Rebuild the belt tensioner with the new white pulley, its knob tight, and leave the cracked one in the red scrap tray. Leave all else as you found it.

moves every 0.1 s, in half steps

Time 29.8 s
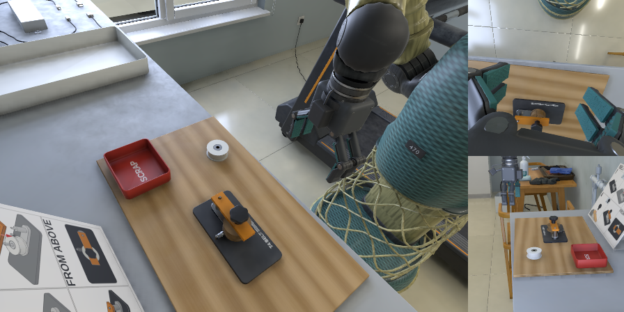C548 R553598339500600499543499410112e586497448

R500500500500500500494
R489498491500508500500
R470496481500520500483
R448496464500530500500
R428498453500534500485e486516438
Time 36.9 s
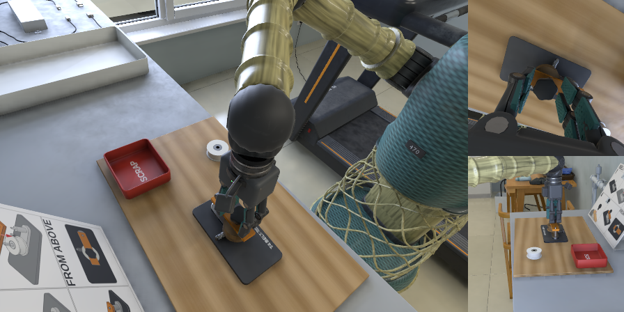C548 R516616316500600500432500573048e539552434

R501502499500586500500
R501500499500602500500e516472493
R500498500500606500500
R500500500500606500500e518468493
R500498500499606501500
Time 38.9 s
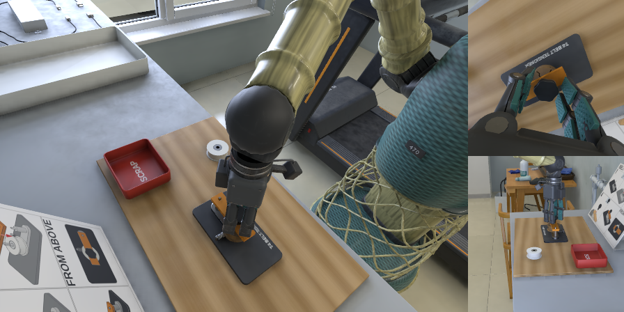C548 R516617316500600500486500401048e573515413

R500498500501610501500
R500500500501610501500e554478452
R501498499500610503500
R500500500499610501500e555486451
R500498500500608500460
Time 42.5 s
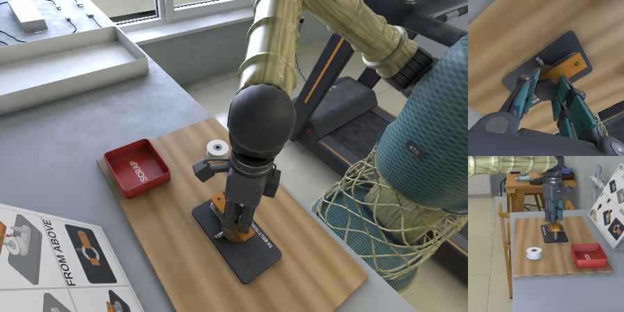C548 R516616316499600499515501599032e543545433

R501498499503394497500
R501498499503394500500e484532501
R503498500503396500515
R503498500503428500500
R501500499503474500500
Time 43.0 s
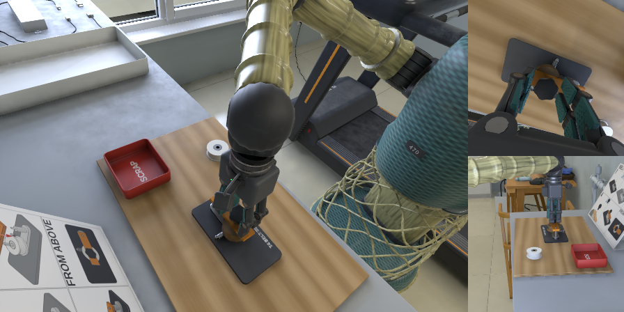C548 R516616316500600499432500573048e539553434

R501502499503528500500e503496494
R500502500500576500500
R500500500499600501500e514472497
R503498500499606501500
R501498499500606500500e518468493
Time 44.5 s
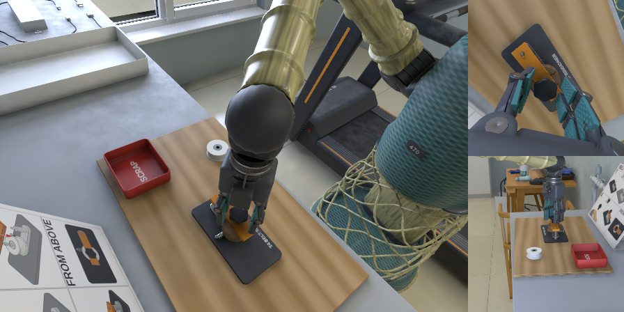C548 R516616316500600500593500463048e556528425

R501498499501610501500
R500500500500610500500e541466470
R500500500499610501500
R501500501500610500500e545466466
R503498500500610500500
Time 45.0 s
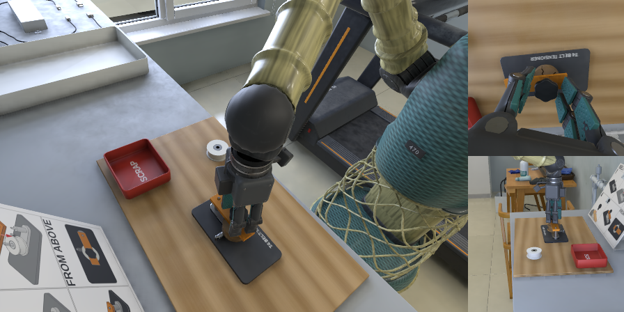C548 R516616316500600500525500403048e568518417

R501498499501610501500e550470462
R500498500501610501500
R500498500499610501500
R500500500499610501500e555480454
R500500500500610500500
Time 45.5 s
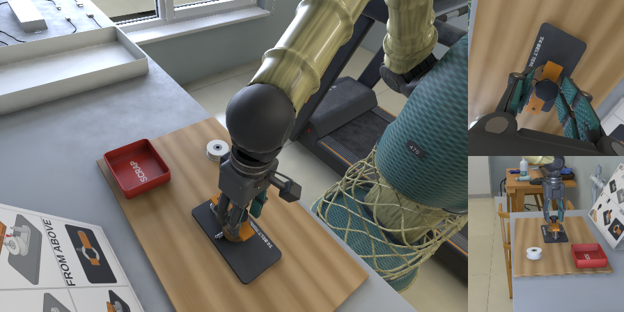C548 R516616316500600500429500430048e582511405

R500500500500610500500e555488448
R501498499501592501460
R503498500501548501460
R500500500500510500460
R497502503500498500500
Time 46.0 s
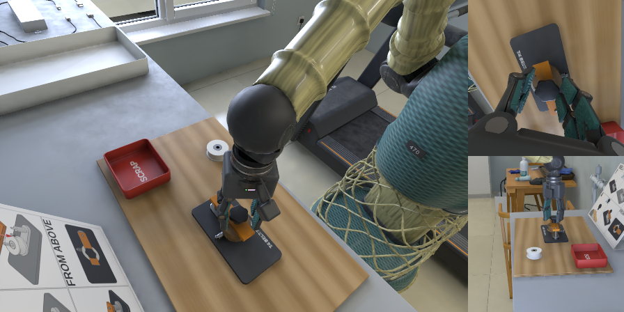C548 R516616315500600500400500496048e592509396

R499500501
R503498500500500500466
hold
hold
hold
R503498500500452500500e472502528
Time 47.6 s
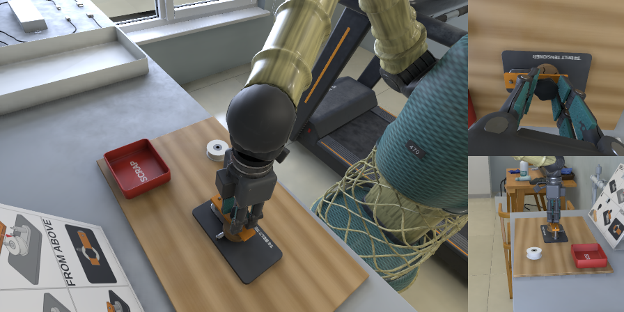C548 R516616316500600500538500408032e563521421

R500498500501390499500e455540528
R500498500501390499500
R500498500501390499500e460540522
R500498500501390499500
R500498500500390500500e466540520
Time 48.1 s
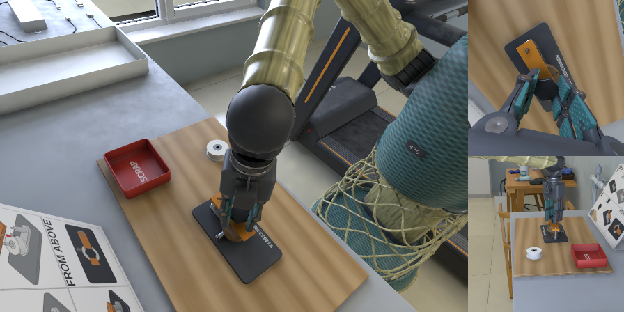C548 R516616316500600500599500487032e553531427

R500498500500390500500
R500498500501390499500e470542515
R500498500501390499500
R501498499501392499500e474538511
R501498499501394499500
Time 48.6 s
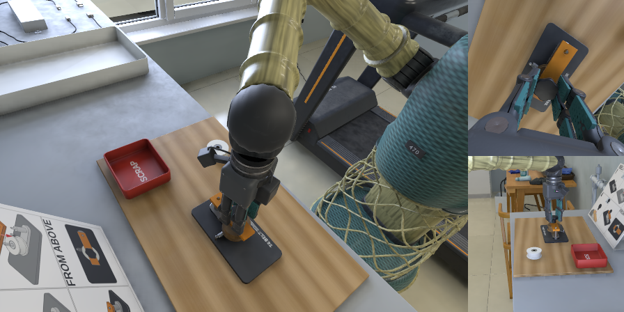C548 R516616316499600500554501584032e545542432

R501498499501396499500e479536507
R501498499501394499500
R501498499503394497500e482534501
R501498499501394499500
R501498499503396500515e484532499
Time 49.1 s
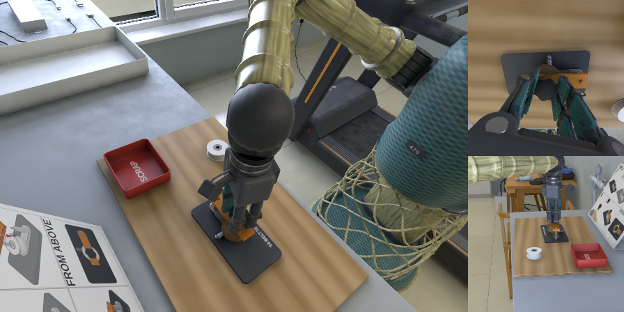C548 R516616316500600499458501591032e539551434

R501498499503424500500
hold
R503500497500522500500
R501500499500572500500e510480496
R501498499500598500500
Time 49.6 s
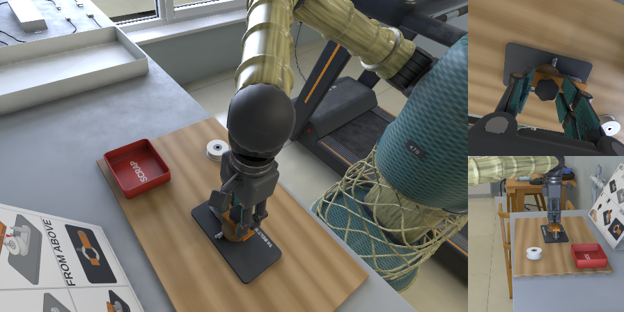C548 R516616316500600500451500587048e539552434

R501500501500606500500e517468494
R501498501499606501500
R500500500499606501500e517470492
R501498499500604500500
R500500500500604500500e521468490
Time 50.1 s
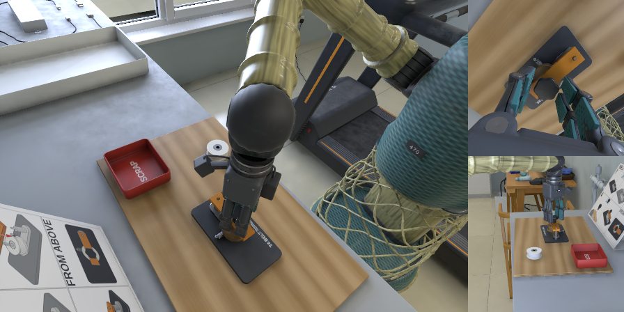C548 R516616316500600500546500589048e544543432

R500498500500606503500
R501498501500608500500e524464487
R501498499500610500500
R500500500500610500500e528464483
R501500499499610501500
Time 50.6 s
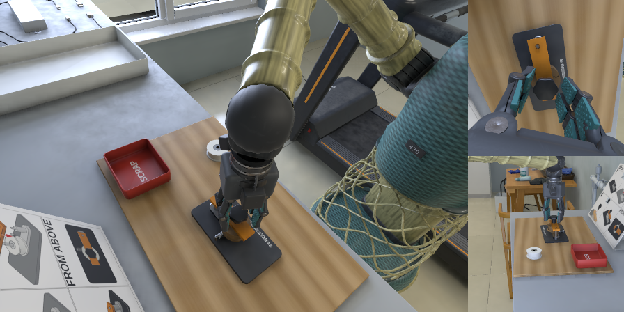C548 R516616316500600500599500517048e551533428

R500498500499610501500e533462482
R501498501500610500500
R500500500500612500500e540464475
R501498499501612501500
R501498499501610501500e543464469
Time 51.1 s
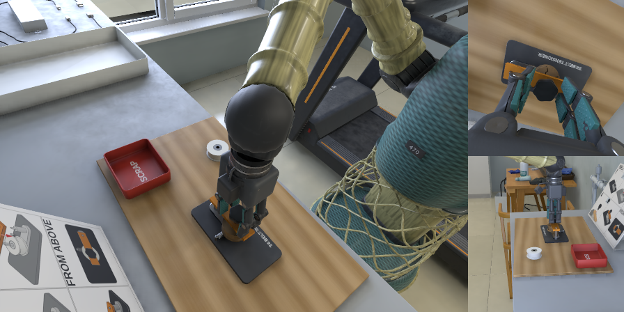C548 R516616316500600500564500423048e562523421

R501498499499610501500
R501500501499610501500
R501500501500610500500e550470462
R501498499500610500500
R499498501501610501500e553476456
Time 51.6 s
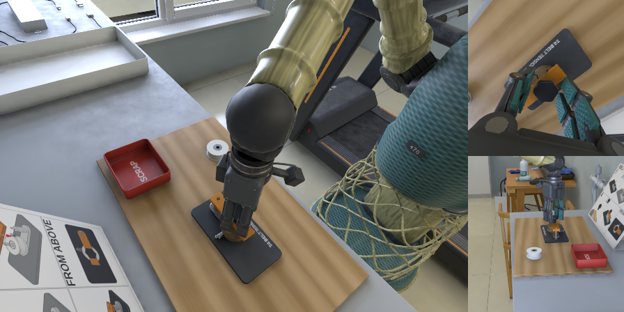C548 R516616316500600500466500406048e575514411

R500498500501610501500
R501498499499610501500
R501500499499610501500e555486451
R500500500500596500460
R500500500500552500460
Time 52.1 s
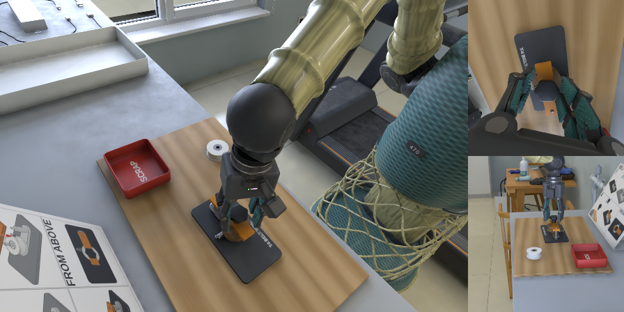C548 R516616316500600500402500482048e589509398

R500498500501512501460
R501498501500498500490
R501498501500498500490
R501498501500498500490
hold
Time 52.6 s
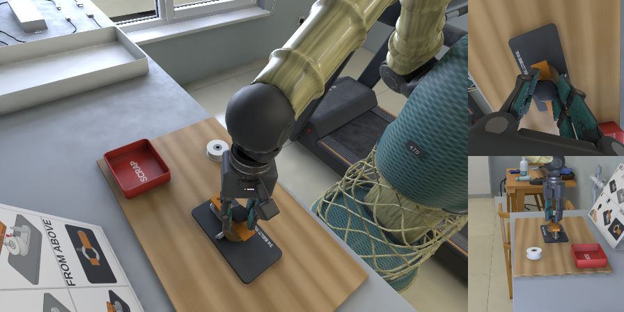C548 R516616315500600500400500495033e590509397

hold
hold
R501500501501454501500
R501500501500406500500e450508546
R501498501500388500500
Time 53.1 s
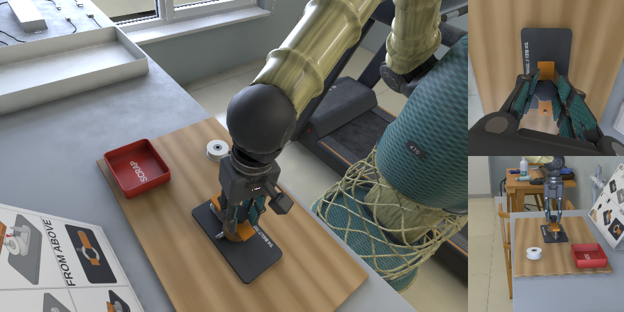C548 R516616315500600500407500462033e586510402

R500498503500388500500e439518555
R500498500500388497500
R500498500500388497500
R500498500500390497500e442532546
R500498500501390499500
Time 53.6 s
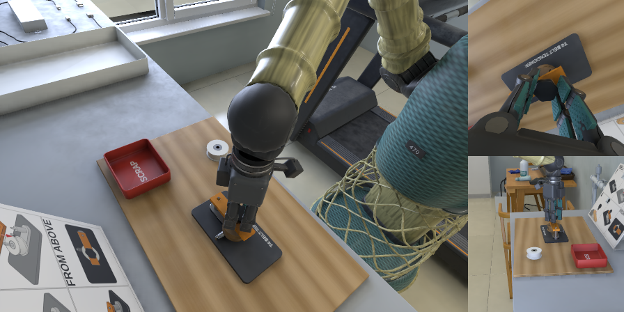C548 R516616316499600500497500400033e571516415

R500498500501390499500e446538537
R499498499501390499500
R500498497501388499500
R500498497501388499500e456540527
R501498499501390499500
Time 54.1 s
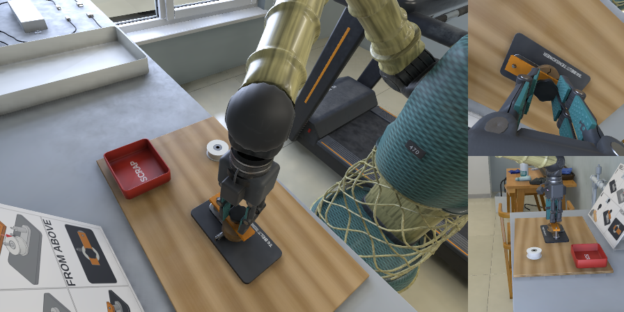C548 R516616316500600500579500439033e558526424

R501498499500390500500e460540522
R503498497500390500500
R501498499500388500500e466542517
R503498497500388500500
R503498497501390499500e470540515
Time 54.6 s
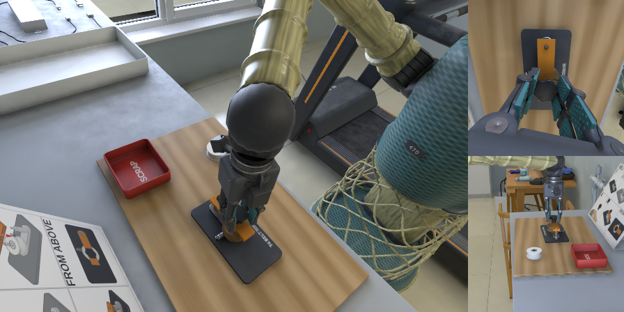C548 R515616316499600500588500548033e549536430

R503498497500392497500
R504498499500394497500
R504498499500394497500e477538508
R504498499501394499500
R503498500503394497500e479538504
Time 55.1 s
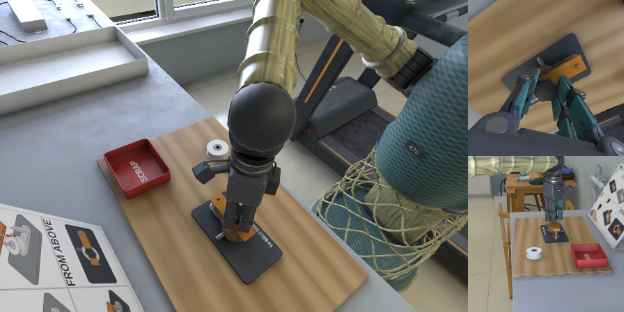C548 R515616316499600499507501600033e543546433

R503498500503394497500
R503498500503394497500e483534500
R503498500503396500515
R503498500503424500500
hold
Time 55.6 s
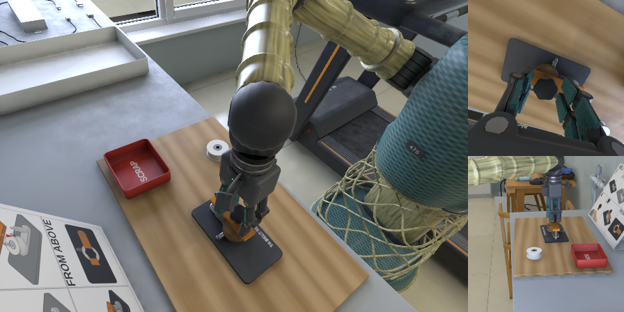C548 R516615316500600500431500572048e538553434

R501500499501522499500e500500497
R500500500500572500500
R500500500499598501500e513474496
R501498499499606501500
R501500499500606500500e517470494
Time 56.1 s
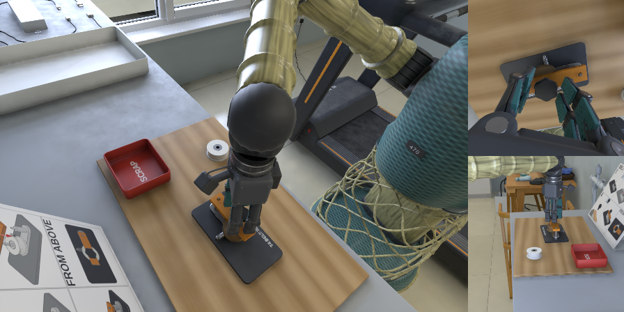C548 R516615316500600500498500600048e541549433

R500500500500606500500
R500500500500606500500e520468494
R501498501500604500500
R500498500499604501500e523466492
R500498500500608503500
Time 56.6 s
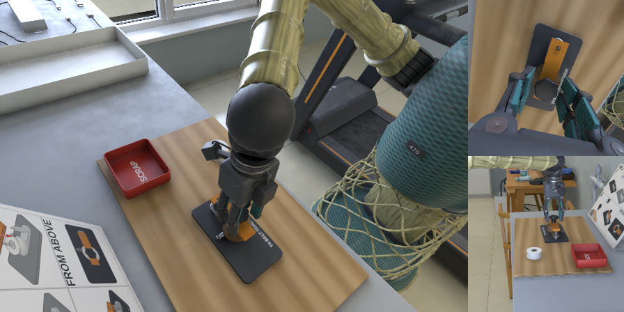C548 R516616316500600500583500556048e546540431

R500498500500610500500e526464486
R501498499500610500500
R500500500500610500500e531464483
R501500501500612503500
R501500501500612503500e535462479
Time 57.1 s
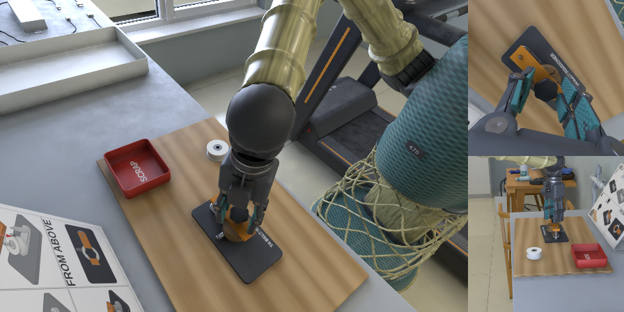C548 R516616316500600500594500465048e555529426

R501496499500610500500
R500498500499610499500
R500500500499610501500e543464472
R501498499500610503500
R500500500500610500500e547468465
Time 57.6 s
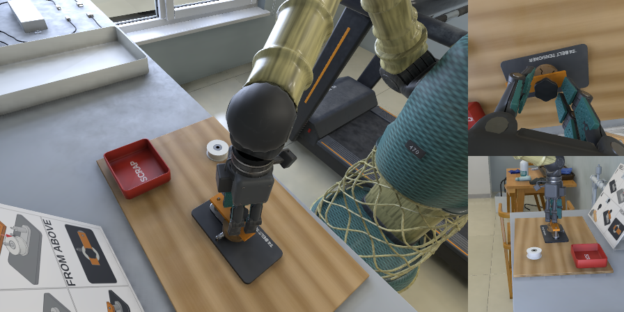C548 R516616316500600500507500400048e566519418

R500500500500610500500
R500498500500610500500e548472461
R501498499501610501500
R503500500501610501500e554476455
R500500500500610503500
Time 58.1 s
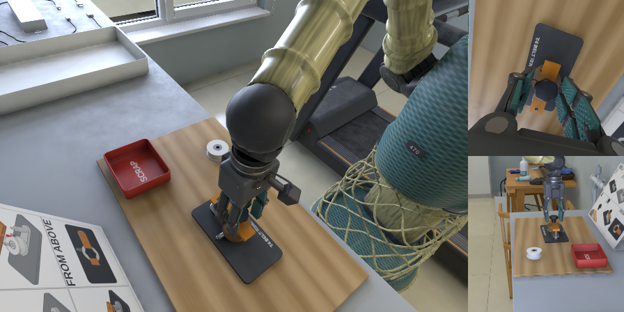C548 R516616316500600500417500444048e580512407

R500498500499610501500
R501498499499596501460e548490458
R501500499500552500460
R500500503500514500460
R500500503500498500490
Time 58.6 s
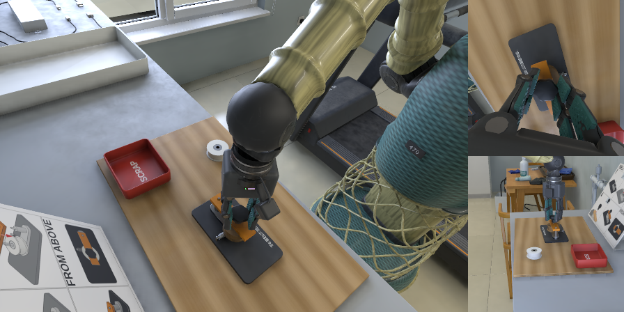C548 R516615315500600500400500496033e590509398

R500500503500498500490
R500500503500498500490
hold
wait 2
R500500503501454499500
R500500503501410499500
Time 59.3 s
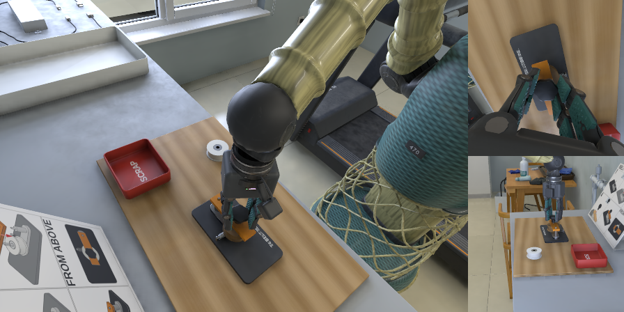C548 R516615315500600500402500482033e588510400

R500500503500394500500e443514551
R499500501501392499500
R499500501501392499500
R500500500501392499500e443526548
R500500500501392499500
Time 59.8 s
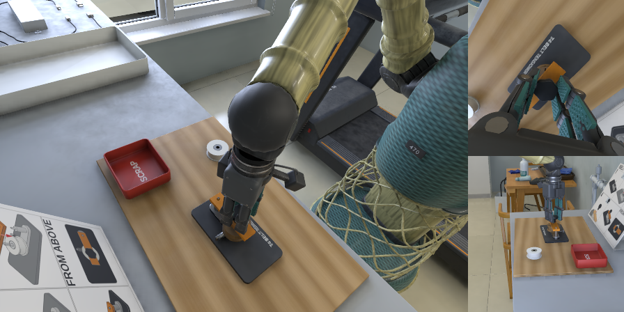C548 R516615316499600500462500407032e574514413

R500500500500394497500
R500500500503394497500e448538535
R500500500503392497500
R499500499501394499500
R500500497501394499500e457540525
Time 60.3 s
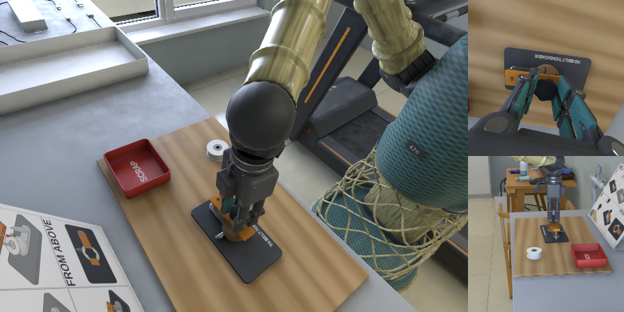C548 R516615316500600500558500418032e561523423

R500500497501394499500
R501500499501394499500e462540521
R501500499500394500500
R501500499500392500500e467538518
R503498497500392500500
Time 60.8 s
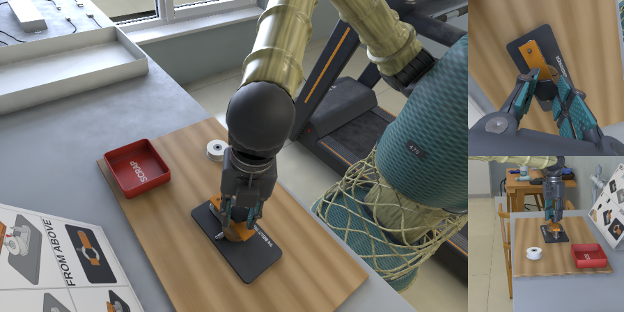C548 R516615316500600500600500505032e551533429

R503498497500394500500e470540515
R503498497501394499500
R503498497500394497500
R503498497500394497500e474538511
R503496497501394499500
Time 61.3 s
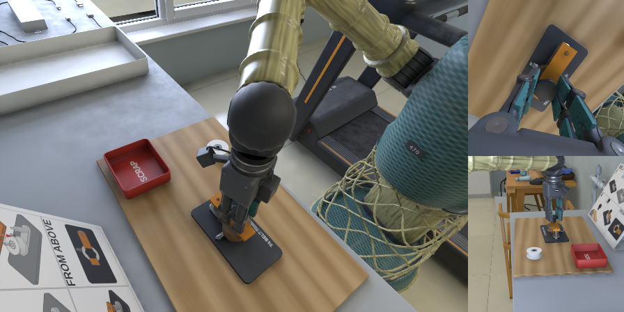C548 R515615316499600500549501587032e544543432

R503494500501392499500e479536507
R503494500503400497500
R501496499503438497500
hold
hold
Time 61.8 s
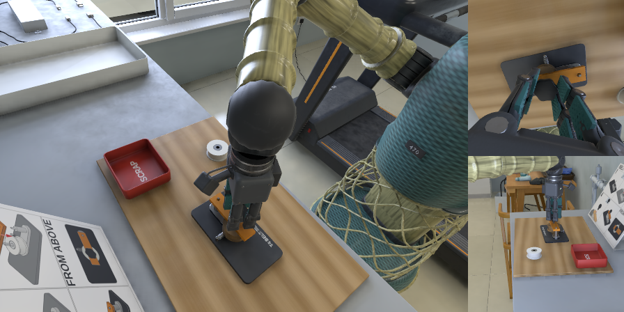C548 R516614316500600501484499599032e541549433

hold
R501480501500510500500
R506462503500520500500e507484507
R520460514499526501500
R532472527500530500500
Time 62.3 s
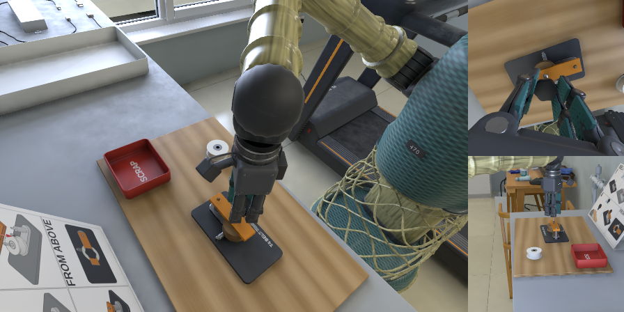C548 R517609316500600500493500600032e542546435

R544486536500532500500
R549498538500532500500
R549510538500532500500e507482541
R544522536501532499500
R537538528500532497500
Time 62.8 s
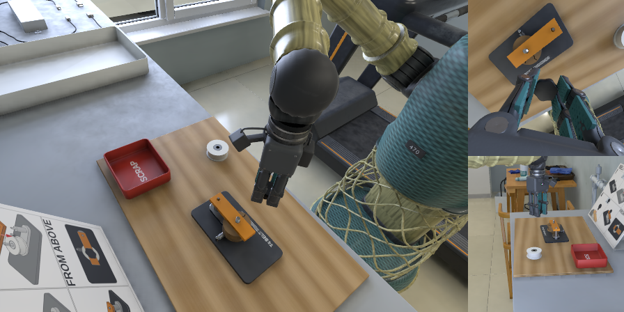C548 R529608326499600500523500597032e545539445

R530548521499532499500
R523554517500532500500
R517556514500532500500e496506507
R511554509500530500500
R506548506500524500500
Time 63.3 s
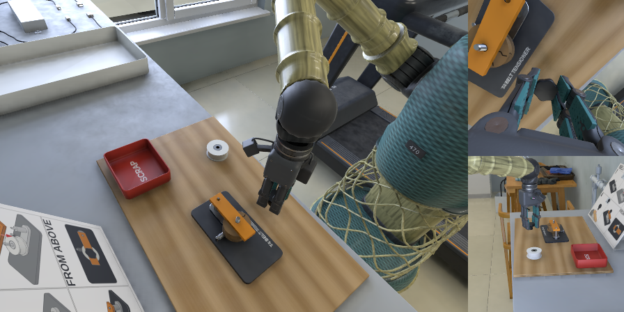C548 R535624331500600500554500584032e545539448

R504534501500514500500
R501522499
R500510500
hold
hold
